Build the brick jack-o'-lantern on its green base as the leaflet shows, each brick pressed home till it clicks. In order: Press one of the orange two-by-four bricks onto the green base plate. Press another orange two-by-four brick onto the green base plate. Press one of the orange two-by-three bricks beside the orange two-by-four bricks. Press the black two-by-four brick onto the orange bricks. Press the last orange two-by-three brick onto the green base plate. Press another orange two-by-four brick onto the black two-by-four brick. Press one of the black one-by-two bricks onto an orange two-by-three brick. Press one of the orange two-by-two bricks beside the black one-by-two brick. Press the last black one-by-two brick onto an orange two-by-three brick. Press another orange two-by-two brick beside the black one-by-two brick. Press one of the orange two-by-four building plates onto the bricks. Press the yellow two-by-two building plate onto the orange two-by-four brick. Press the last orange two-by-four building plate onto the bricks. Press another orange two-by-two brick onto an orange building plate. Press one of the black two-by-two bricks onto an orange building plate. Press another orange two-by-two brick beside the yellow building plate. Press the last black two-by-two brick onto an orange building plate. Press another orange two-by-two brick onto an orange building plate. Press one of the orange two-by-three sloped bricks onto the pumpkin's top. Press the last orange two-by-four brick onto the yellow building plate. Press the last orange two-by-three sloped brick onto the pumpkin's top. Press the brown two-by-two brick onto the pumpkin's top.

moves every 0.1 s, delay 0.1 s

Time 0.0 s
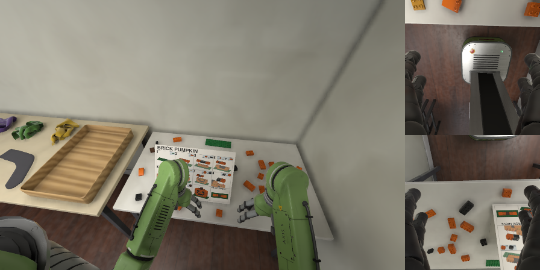C544 R553651300500600500401500512126t518426647i518574647m482574647r482426647e552616228 L479664313500600500599500488126t518574647i518426647m482426647r482574647e454621243

R500500499 L500500499
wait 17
R500501500 L502499498500498500500t500499500i500501500m500501500r500499500
R502508504t500506500i500494500m500494500r500506500 L512498492500489500500t500494500i500506500m500506500r500494500
R505518508t500512500i500489500m500489500r500511500 L524497484500478500500t500488500i500512500m500512500r500488500
R507528511i500489500m500489500r500511500 L536499477500467500500t500489500i500512500m500512500r500488500
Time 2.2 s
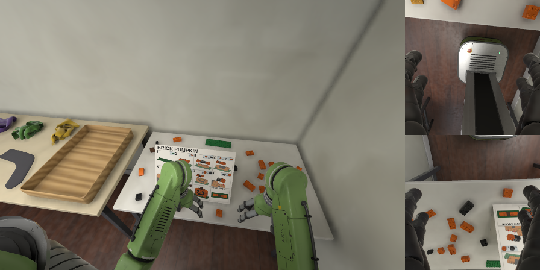C544 R554653301500600500401500512125t518429647i518570647m482570647r482430647e552617229 L483663311500600500600500499125t518570647i518430647m482430647r482570647e454621243

R509533513t500509499i500489499m500489499r500511499e500520509 L545502472500459500500t500491500i500511500m500511500r500489500e500509501
R508530512t500506500i500489500m500489500r500511500e500508504 L548506469500456500500t500494500i500511500m500511500r500489500e501508503
R506524509t500505500i500489500m500489500r500511500e500500500 L547509469500456500500t500495500i500511500m500511500r500489500e504506505
R502513504t500506500i500488500m500488500r500512500e500498499 L540510473500462499500t500495500i500511500m500511500r500489500e505505505
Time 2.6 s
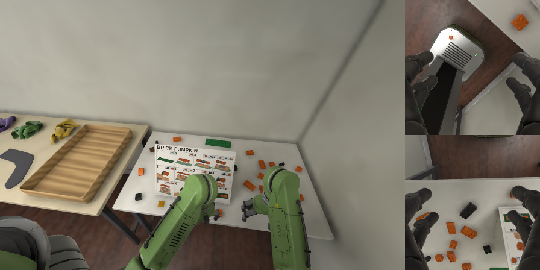C544 R557666306500600499401500512099t518442647i518556647m482556647r482444647e552623233 L502664299499600501583500555098t518558647i518444647m482444647r482556647e454624243

R500503501t500507500i500489498m500489498r500511498 L532510479500471498500t500493500i500511498m500511498r500489498
Rt500508500i500489494m500489494r500511494 L518507488499484498500t500492500i500511494m500511494r500489494
Rt500508500i500488489m500488489r500512489 L506502495499494499500t500492500i500512489m500512489r500488489
Rt500508498i500494493m500494493r500506493 Lt500491498i500506493m500506493r500494493
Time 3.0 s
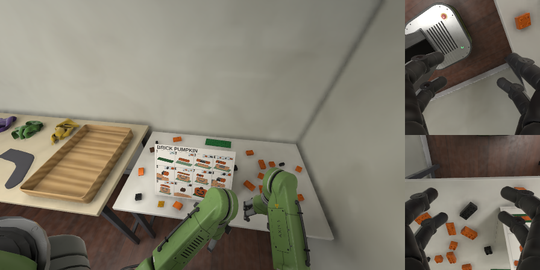C544 R557668308500600500401500512076t518450647i518541643m482541643r482459643e552623233 L513668293500600500559500581075t518550647i518459643m482459643r482541643e456627246

Rt500509495i500496494m500496494r500504494 Lt500491494i500504494m500504494r500496494
R500500499t500509491 L499500500t500491491
Rt500505494 Lt500495494i500501498m500501498
Rt500504493 Lt500496494r500500499
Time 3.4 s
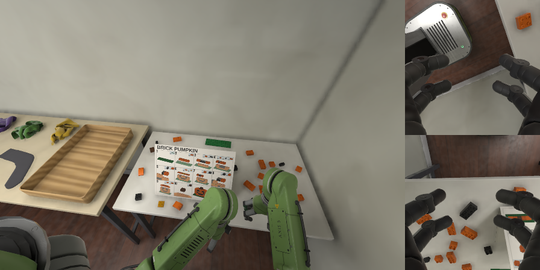C544 R558668307500600500401500512058t518461640i518535636m482535636r482465636e552623233 L513668293500600500559500581058t518538640i518465636m482465636r482535636e456627246

Rt500503501i500496499m500496499r500504499 Lt500498501i500504499m500504499r500496499 B503499499
Rt500499502i500501500m500501500r500499500 Lt500501501i500499500m500499500r500501500 B511497497
Rt500501499i500501500m500501500r500499500 Lt500499499i500499500m500499500r500501500 B520493494
Rt500501496 Lt500499496 B529490491
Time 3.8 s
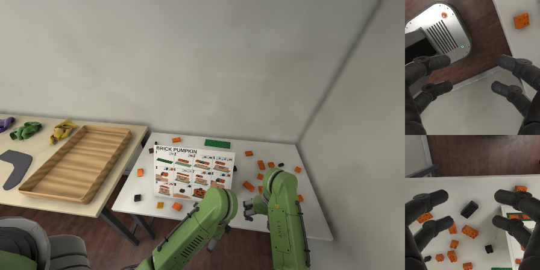C543 R558667308500600501401500512055t518463639i518534635m482534635r482466635e553623234 L513667294500600500559500581055t518537639i518466635m482466635r482534635e456627246

B537487489
B544485487
B550483485
B555482483
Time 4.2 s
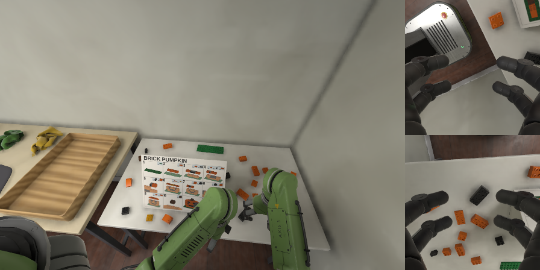C544 R558668308500600500401500512055t518465635i518535635m482535635r482465635e551623231 L513668293500600500559500581055t518535635i518465635m482465635r482535635e455627243

B558480482
B559480482
B560480482
B560480482
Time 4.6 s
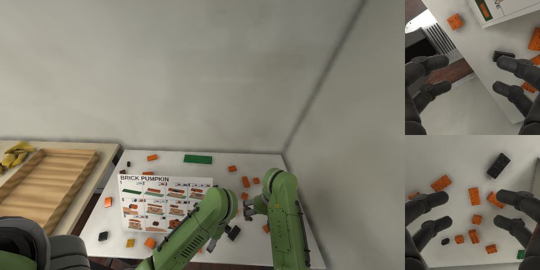C544 R558668307500600500401500512055t518465635i518535635m482535635r482465635e551623230 L513668293500600500559500581055t518535635i518465635m482465635r482535635e455627242

B558480482
B554481483
B549483485
B542486487
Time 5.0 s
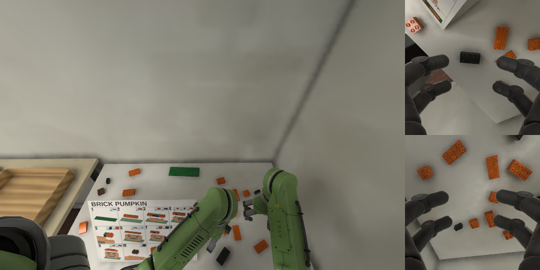C544 R558668307500600500401500512055t518465635i518535635m482535635r482465635e551623229 L513668292500600499559500581055t518535635i518465635m482465635r482535635e454627242

B536488489
B528491491
B519494494
B509497497
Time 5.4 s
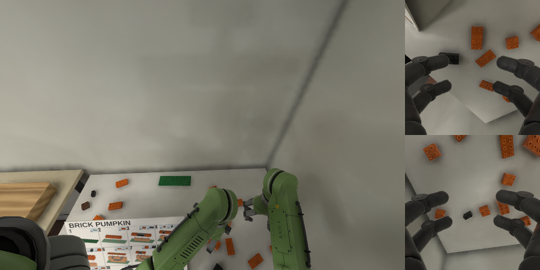C544 R557668307500600500401500512055t518465635i518535635m482535635r482465635e551622230 L513668292500600500559500581055t518535635i518465635m482465635r482535635e455627243

hold
R498498497
hold
hold
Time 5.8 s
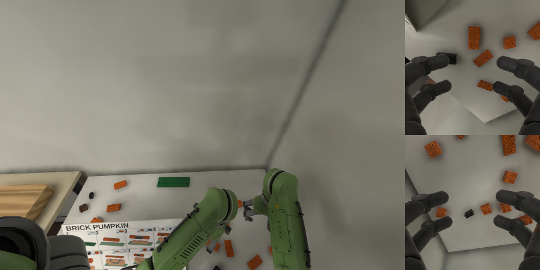C544 R558668307500600500401500512055t518465635i518535635m482535635r482465635e552623233 L513668292500600500559500581055t518535635i518465635m482465635r482535635e456627246

hold
hold
hold
hold
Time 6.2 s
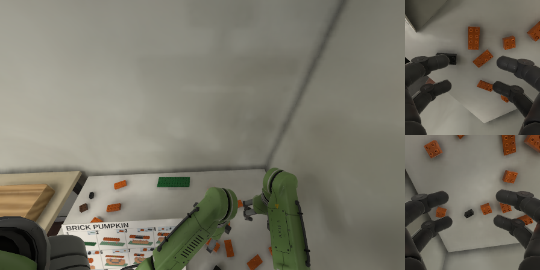C544 R558668307500600500401500512055t518465635i518535635m482535635r482465635e552623232 L513668293500600500559500581055t518535635i518465635m482465635r482535635e456627245

hold
L499513499
L500529500
L500543500
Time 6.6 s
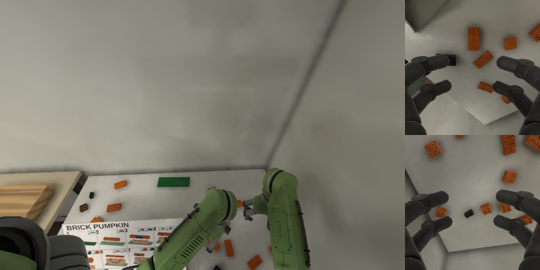C544 R558668308500600500401500512055t518465635i518535635m482535635r482465635e552623233 L513672293500600500559500581055t518535635i518465635m482465635r482535635e456628246

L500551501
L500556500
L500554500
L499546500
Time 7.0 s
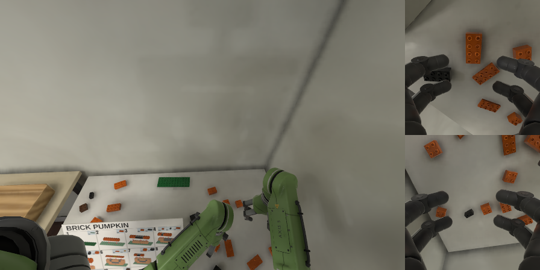C544 R558668307500600500401500512055t518465635i518535635m482535635r482465635e552623233 L513694293499600499559501581055t518535635i518465635m482465635r482535635e455637244

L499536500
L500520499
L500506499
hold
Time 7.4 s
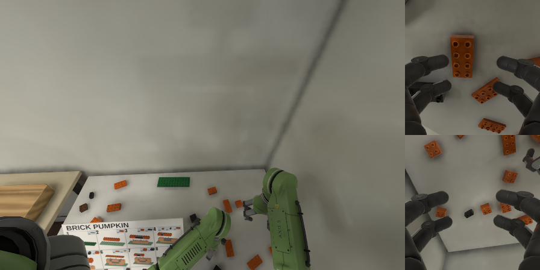C544 R558668307500600500401500512055t518465635i518535635m482535635r482465635e552623233 L513706293500600499559501581055t518535635i518465635m482465635r482535635e454641244

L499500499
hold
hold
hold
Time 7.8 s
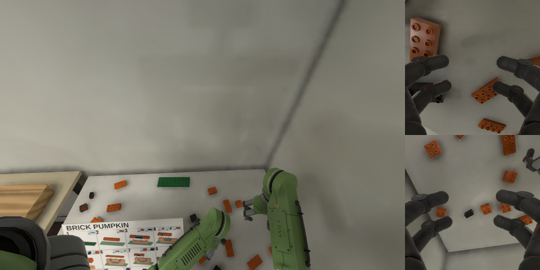C544 R558668307500600500401500512055t518465635i518535635m482535635r482465635e552623233 L513706293500600500559500581055t518535635i518465635m482465635r482535635e454641244

L496485502
L492470505
L488456509501500500500
L485449510
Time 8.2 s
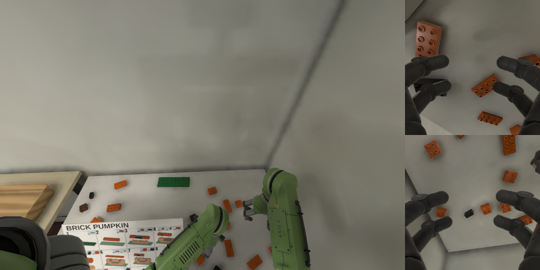C544 R558668307500600500401500512055t518465635i518535635m482535635r482465635e552623233 L511698295500600500559500581055t518535635i518465635m482465635r482535635e453640243

L486453509
L489463507
L494479504
L498492502
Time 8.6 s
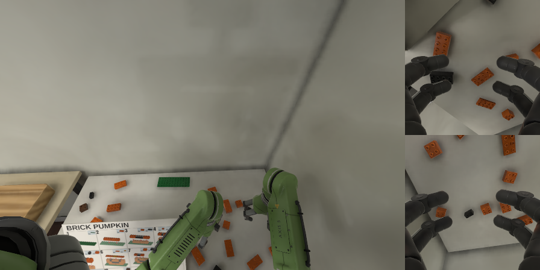C544 R558668308500600500401500512055t518465635i518535635m482535635r482465635e552623233 L506680299501600501559499581055t518535635i518465635m482465635r482535635e453635243

hold
hold
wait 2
L499499498
hold
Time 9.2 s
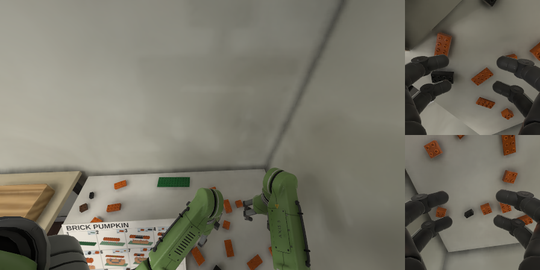C544 R558668307500600500401500512055t518465635i518535635m482535635r482465635e552623233 L505680299500600500559500581055t518535635i518465635m482465635r482535635e454634244

hold
hold
L502493496500510500500t500504506i500494508m500494508r500506508
L505486492501522501500t500507511i500495510m500495510r500505510
